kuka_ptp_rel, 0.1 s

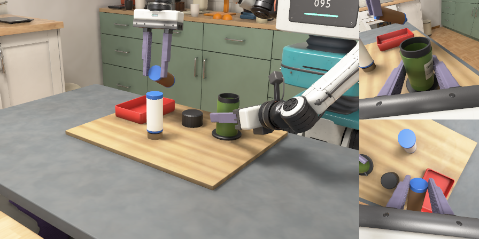R joints 120 48 -118 89 -72 75 16, 545 -279 161, 17 8 -98, 35 -94 -1, 42. L joints 96 10 -144 66 -143 -60 50, 476 -87 64, -26 -92 -31, -96 27 0, 57. Torso joints 302. Base. Camera 1311 499 431, -70 -62 -35, -67 74 1

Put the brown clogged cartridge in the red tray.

R: PTP_REL {A1 -3.16, A2 -3.62, A3 -0.82, A4 -7.97, A5 2.16, A6 3.75, A7 -1.34}
R: GRIP(31.8)
L: GRIP(47.4)
